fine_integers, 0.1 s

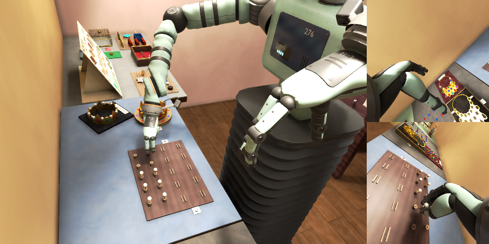R 472 -62 72, 1 0 -100, 48 87 1, 2, tips 12 32 104, 20 47 105, 5 45 105. L 420 374 461, 0 0 -100, -100 0 0, 81, tips 13 10 103, 18 -89 104, 3 -90 105. Base. Camera 615 533 651, -31 -73 -61, -94 34 6
47249,-6157,7174,7839,30353,81,179,1243,3157,10404,2040,4660,10496,548,4532,10528,42024,37393,46149,22212,-22202,32,8060,1269,1031,10332,1783,-8902,10427,345,-8951,10525,0,0,0

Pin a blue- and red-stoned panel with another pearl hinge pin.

45390,-10192,9173,4878,30988,69,0,1257,3294,10362,2012,4548,10455,541,4497,10471,41995,37341,46174,22218,-22205,13,8060,1267,1030,10332,1784,-8902,10427,345,-8951,10525,13,13,2
